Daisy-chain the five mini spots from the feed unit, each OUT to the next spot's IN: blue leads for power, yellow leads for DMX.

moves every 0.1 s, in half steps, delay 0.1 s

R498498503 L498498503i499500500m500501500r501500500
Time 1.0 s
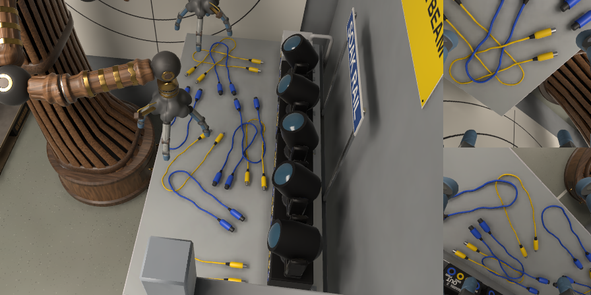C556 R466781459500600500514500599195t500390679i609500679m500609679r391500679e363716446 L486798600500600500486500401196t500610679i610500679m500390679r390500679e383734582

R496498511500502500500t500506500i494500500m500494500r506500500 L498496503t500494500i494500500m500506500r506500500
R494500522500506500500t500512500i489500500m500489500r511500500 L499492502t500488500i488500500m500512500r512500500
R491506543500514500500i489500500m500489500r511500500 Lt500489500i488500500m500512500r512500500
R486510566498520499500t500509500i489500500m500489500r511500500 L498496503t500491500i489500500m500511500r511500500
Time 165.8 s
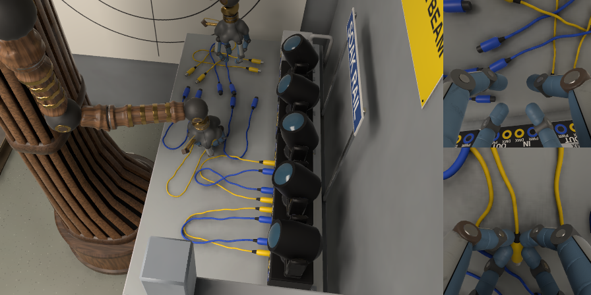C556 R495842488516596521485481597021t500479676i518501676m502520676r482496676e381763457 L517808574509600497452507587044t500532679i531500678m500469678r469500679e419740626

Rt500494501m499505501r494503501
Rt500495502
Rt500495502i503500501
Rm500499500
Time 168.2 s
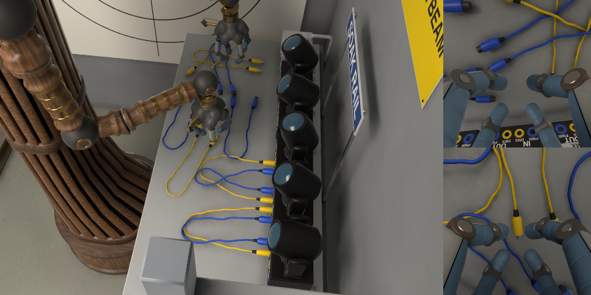C556 R496825489505600506484495599038t500471679i529500679m500528679r472500679e397764441 L517808574509600497452507587044t500532679i531500678m500469678r469500679e419740626

R503566499490486508500
R499556497494490506500
R497544498e524494487
R497530498t500504500i495500500m500497500r503500500
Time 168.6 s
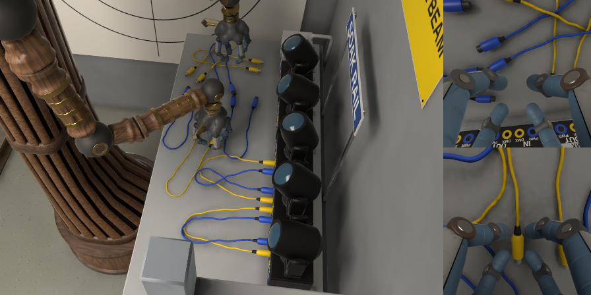C556 R497840489499600499475501597038t500471679i529500679m500528679r472500679e409761433 L517808574509600497452507587044t500532679i531500678m500469678r469500679e419740626

R497518498t500505500m500496500r504500500
R498510499t500505500i494500499m500495500r505500500
Rt500505500i495500500m500495500r505500500
Rt500505500i495500500m500501500r499500500
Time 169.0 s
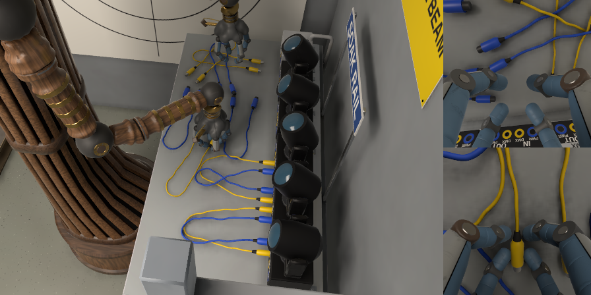C556 R497843489500600500475500597029t500476679i523500679m501525679r475500679e410761432 L517808574509600497452507587044t500532679i531500678m500469678r469500679e419740626

Rt500505500i495500500
Rt500505500i495500500m499502500
Rt500502500i500499500
Rt500502499i496499498m499494498r506500498
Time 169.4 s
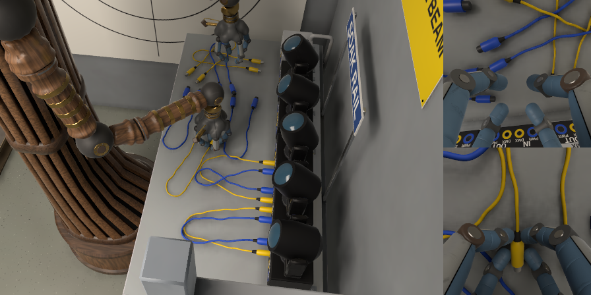C556 R497843489500600500475500597025t500482679i519501679m501526679r474500679e410761432 L517808574509600497452507587044t500532679i531500678m500469678r469500679e419740626

Rt500505496i491499494m500488494r511500495
Rt500508495i486499492m500484492r515500493
Rt500508495m500486493r513501494
Rm499489495
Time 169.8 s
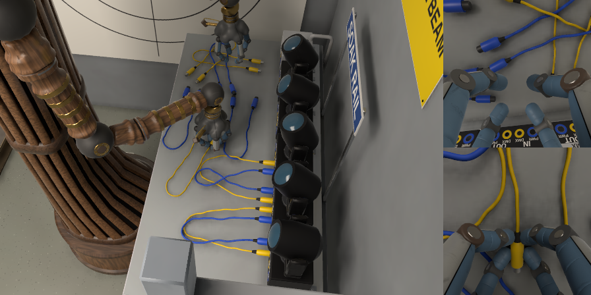C556 R497843489500600499475501597019t500483677i517501677m502522677r478499677e410761432 L517808574509600497452507587044t500532679i531500678m500469678r469500679e419740626

Rm498490495r511502495
R494500499
R496490500
R499474497500502500500
R507452492501510498500i488497493r511503494
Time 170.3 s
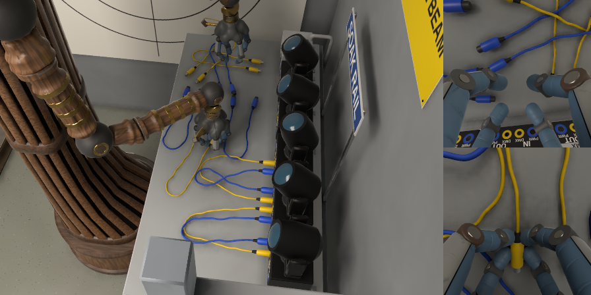C556 R497842489500600500475500597019t500483677i517501677m502522677r478499677e410761432 L517808574509600497452507587044t500532679i531500678m500469678r469500679e419740626

R518436485499522497500
R538430476499540495500
R554432467498554492500
R565440462494564490500r510504495
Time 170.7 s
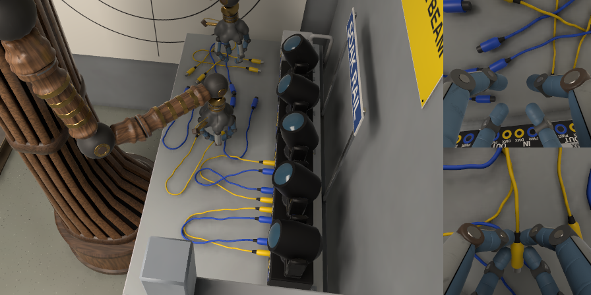C556 R503828485503600499498501600019t500483677i517501677m502522677r478499677e411761432 L517808574509600497452507587044t500532679i531500678m500469678r469500679e419740626

R571454459488568488500
R573476460482570487500
R571498463478570487500
R567520465472564488500
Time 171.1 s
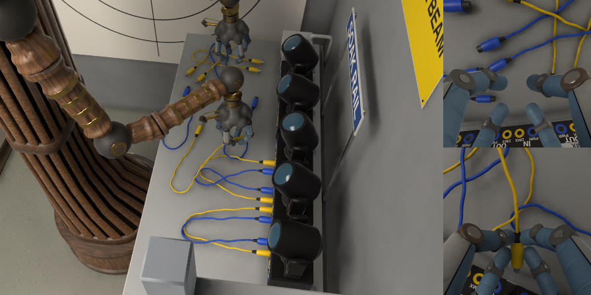C556 R520821476508598485549509586019t500483677i517501677m502522677r478499677e425756429 L517808574509600497452507587044t500532679i531500678m500469678r469500679e419740626

R562532470473554491500i488496493m497490495
R551534477481536493500
R538530483491520495500
R522520490498508496500
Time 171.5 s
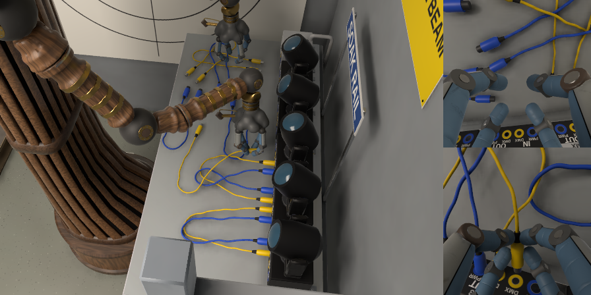C556 R533827470504594465577519561019t500483677i517501677m502522677r478499677e443748435 L517808574509600497452507587044t500532679i531500678m500469678r469500679e419740626

R510510494
R502504497
hold
hold
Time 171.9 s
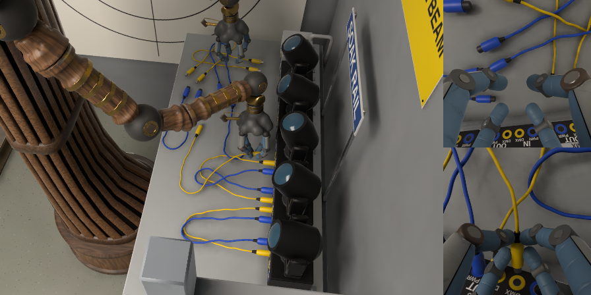C556 R536830469505593465578519560019t500483677i517501677m502522677r478499677e447745437 L517808574509600497452507587044t500532679i531500678m500469678r469500679e419740626

hold
R508498498499502497500
R518496497499504495500
R519496495499502495500
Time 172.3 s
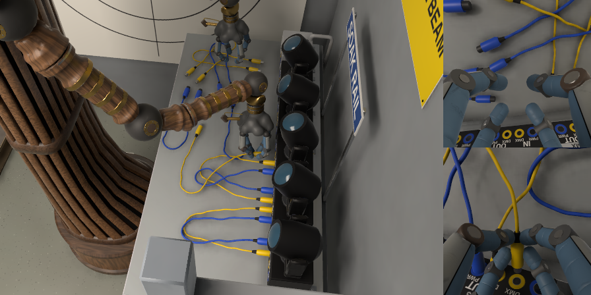C556 R538830469506593464579518559019t500483677i517501677m502522677r478499677e447745437 L517808574509600497452507587044t500532679i531500678m500469678r469500679e419740626

R517498494500500496500t501507496i488495493m496490495r510504495
R515498495
R511496497t501507496
R508498498t501508496
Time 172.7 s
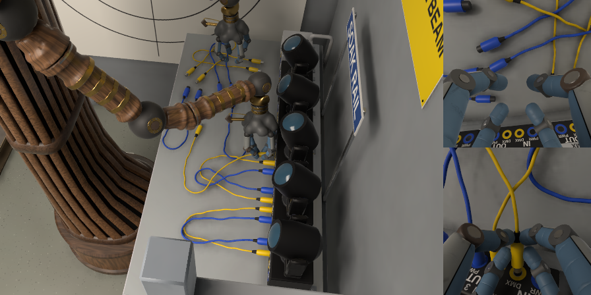C556 R542830469508593464580516558019t500483677i517500677m502522677r478499677e450743438 L517808574509600497452507587044t500532679i531500678m500469678r469500679e419740626

R507498497t501508496m496490496
R507498497t501508496r510505495
R507498497t501508496m495491496
R507498497498502499500t501508495
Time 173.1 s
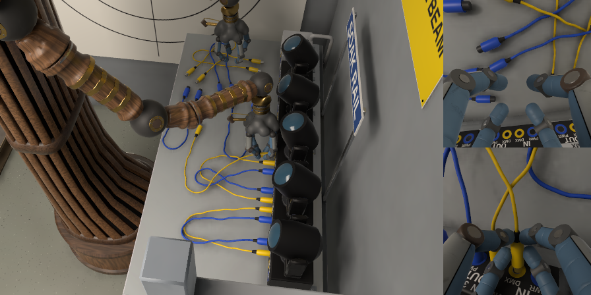C556 R543830469508593464579516559019t500482678i517500677m503521677r478499677e451742438 L517808574509600497452507587044t500532679i531500678m500469678r469500679e419740626

Rt502508495
Rt502509495
Rt502509495m494492495
R505498496500502500500t502512493i483496490m494487492r515504492
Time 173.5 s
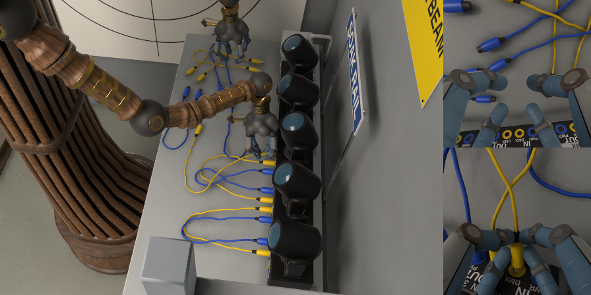C556 R543830469509593464579515559019t500482677i517499677m503520677r478499677e451742438 L517808574509600497452507587044t500532679i531500678m500469678r469500679e419740626

R503498495499500490500t502521486i469497479m494474482r528504482e498502492
R502498497497496482500t502530479i458497466m494462471r540504470
R499498497495494476500t502530479r540505470
R498494499496492475500t502529479i459496466
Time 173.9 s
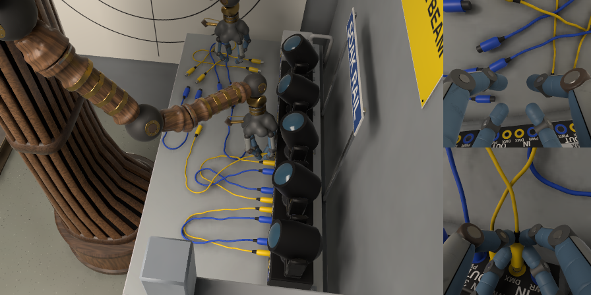C556 R544831468518591463579509561015t500484676i516501677m504519676r482497676e448744436 L517808574508600497452507587044t500532679i531500678m500469678r469500679e419740626

R501492498496490475500t502528479i459495465r535507473
R504490498495492476500t502528480i458494465m491466474r531509476
R510488499498496485500t502528480m491467474r531511476
R517484499t503527480i459492465
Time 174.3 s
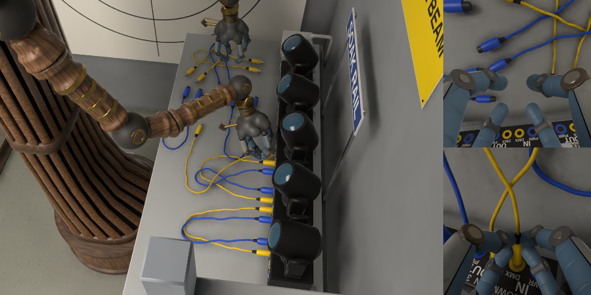C556 R543830469534586462576499565011t500485676i515502676m505516675r485494674e438750433 L517808574509600497452507587044t500532679i531500678m500469678r469500679e419740626

R520482498t503527480m490467474r530512476
R521482496t500526481i460497467m494465471r533506472
R526482495
R531480495
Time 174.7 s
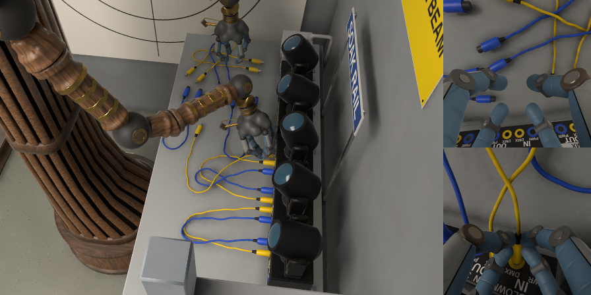C556 R544830469533586462576499565011t500485676i515502676m506515675r486493674e439750433 L517808574509600497452507587044t500532679i531500678m500469678r469500679e419740626

R534484494
R536488491
hold
hold
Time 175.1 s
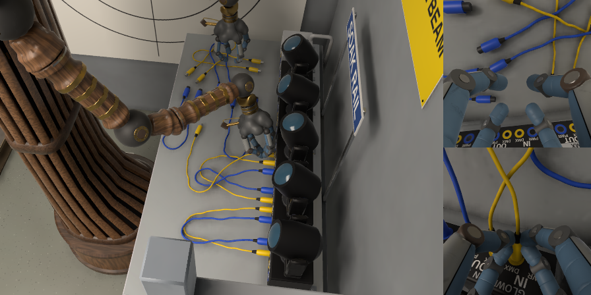C556 R546828469533586462576499565010t500484676i516501676m508513673r487491673e441749434 L516808574509600497452507587044t500532679i531500678m500469678r469500679e419740626

hold
hold
R515494495t500522486i468499477m495475481r524505481 L506502490500490500500
R507496497t500508496i488500494m498491495r509503495 L513504478500476500500
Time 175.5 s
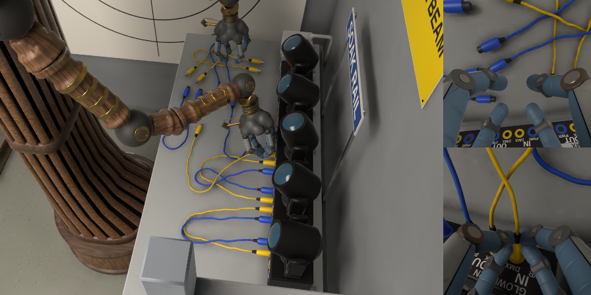C556 R546828469533586462576500565010t500484676i516501676m508513674r487491673e441749434 L517808574509600497451507587044t500532679i531500678m500469678r469500679e420740626

R501498498t500499500i500499500m500501500r499500500 L521508461501456498500
R498500499t500499500i501500500 L526512448502438497500
R497502498t500499500i501500500m500502500r498500500 L530514441502430497500
R497500498t500502499i498500499m501500499r501500499 L531512440502428497500
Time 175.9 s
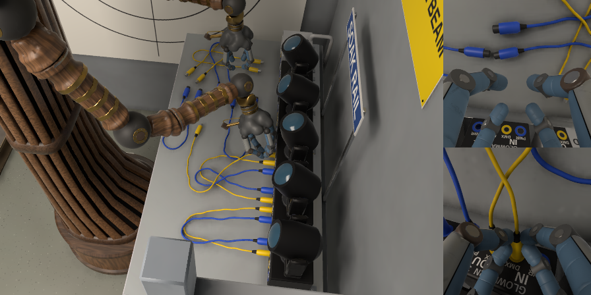C556 R546828469535586462575498566014t500481677i518501677m508515674r486491674e439750433 L523811565510600501422507563044t500532679i531500678m500469678r469500679e423747614

R493494500t500499499i501500499m501502500r498500500 L530512441502428497500
R488486504t500491500i510500500m498509502r491503502 L529514443502432497500
R478472506504500500500t500488501i513499501m496511504r488505504 L530512446502434497500
R467458504511500502500i511499502m493511504r489506504 L528512449502436497500e548500451
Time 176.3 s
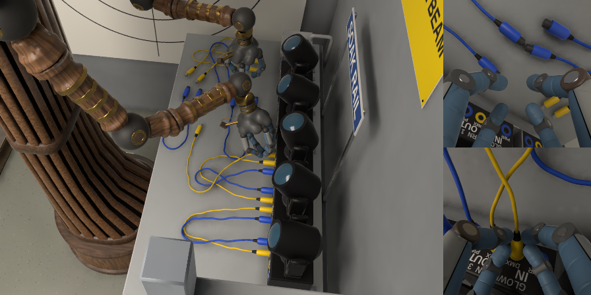C556 R545826470536586463575497566023t500477677i522501677m507520675r481493675e438751433 L530814553508599507401507514044t500532679i531500678m500469678r469500679e429754595

R459452494518498506500m494508503r492505503 L526512448503438495500e558488469
R449450477523498509500t500498501i503499501m496506502r494504502 L529510447503438495500e570478481
R443454455526498511500 L528508449502442497500e564478475
R440468429523496516500r497501501 L520506463501456498500
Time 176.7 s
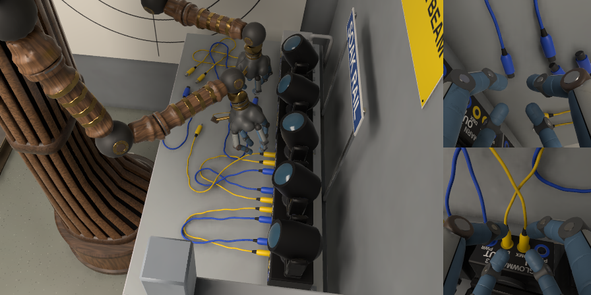C556 R535816468532592476575491566041t500469678i531500679m501530678r471499678e426756430 L537817542505599512406509467044t500532679i531500678m500469678r469500679e441752587

R439480410518494517500 L512504477499474497500
R439486403515494518500 L505500491499490497500
R438488400514494520500
R439488399511494521500
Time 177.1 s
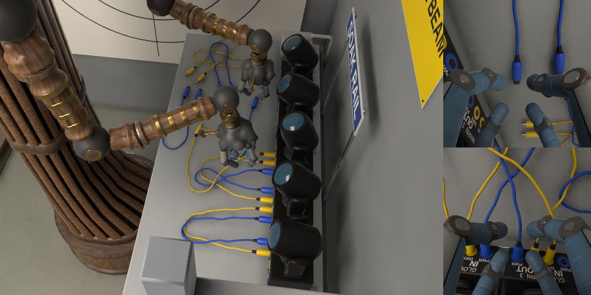C556 R522812449521597492573490568043t500469679i532500679m501531679r469500679e408761430 L539818538503599514413510451044t500532679i531500678m500469678r469500679e448750583

R439490399510494518500
R439490399508494514500
R440490401504492509500
R441490404501492505500
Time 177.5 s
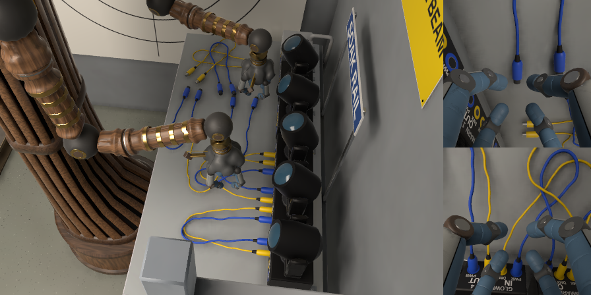C556 R509809427510599500570493571043t500469679i532500679m501531679r469500679e400763433 L540818538504599513413510451044t500532679i531500678m500469678r469500679e447750583

R445490416498494503500
R458492438498496503500
R476496462499496502500
R490498482
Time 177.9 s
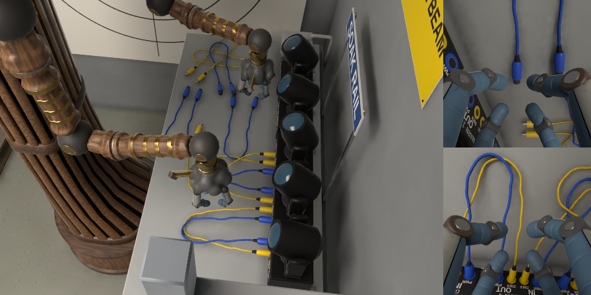C556 R499808411509600501567493574043t500469679i532500679m501531679r469500679e395764437 L539818538504599513413510452044t500532679i531500678m500469678r469500679e447750583

hold
R497500501
hold
hold
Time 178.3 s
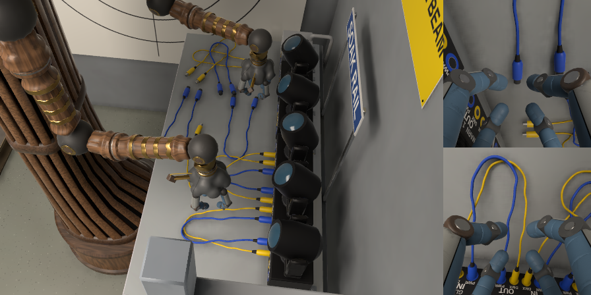C556 R498808410509600501566494575043t500469679i532500679m501531679r469500679e395764437 L540818538504599513413510452044t500532679i531500678m500469678r469500679e447750583

hold
R497498501
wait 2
L498514499496500500500
L497534498492500502500
L496556500488500504500
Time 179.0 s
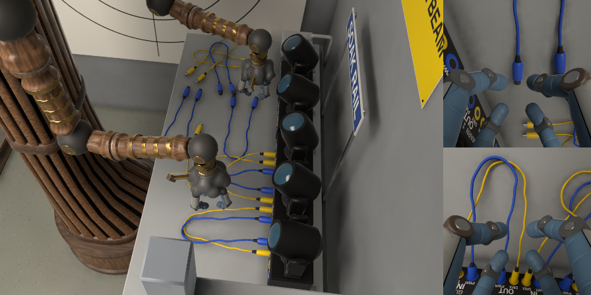C556 R498808410509600500566494575043t500469679i532500679m501531679r469500679e395764437 L540819538504599512413509451044t500532679i531500678m500469678r469500679e447750583

L496568500484502504500
L496568500486502503500e498502499
L496560500490500501500e504498500
L498546499
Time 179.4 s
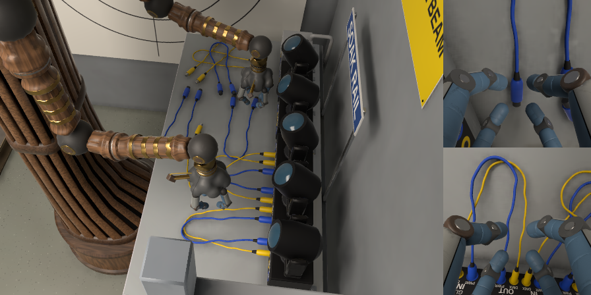C556 R498808410509600500566494575043t500469679i532500679m501531679r469500679e395764437 L539834537500600502413501452044t500532679i531500678m500469678r469500679e446751582

L497532501t500497500i498500500m500502500r503500500
L497520501t500495500i496500500m500504500r505500500
L498510499t500495500
L497504501t500495500i496500500m500504500r505500500
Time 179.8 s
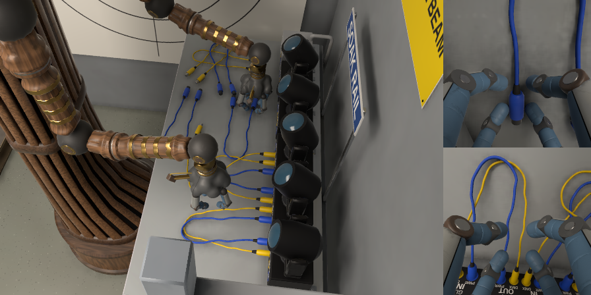C556 R498808410509600500566494575043t500469679i532500679m501531679r469500679e395764437 L539842537500600500413500451040t500529679i530500679m500470679r471500679e446751581

Lt500495500i496500500m500499500r500499500
Lt500495500i496500500r499500500
Lt500495500i496500500
Lt500495500i495500500
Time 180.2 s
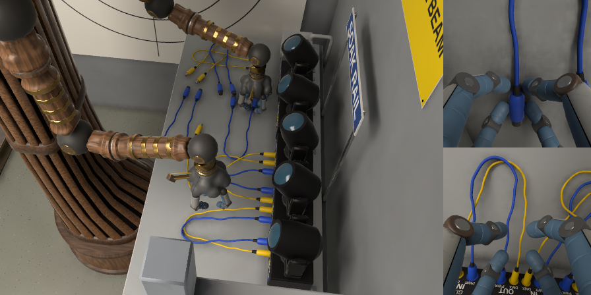C556 R498808410509600500566494575043t500469679i532500679m501531679r469500679e395764437 L539843537500600500413500451033t500523679i525500679m501471679r472500679e446751581

Lt500495500i495500500
Lt500495500i495500500
Lt500494500i495500500
Lt500498499i498500499m500502499r503500499
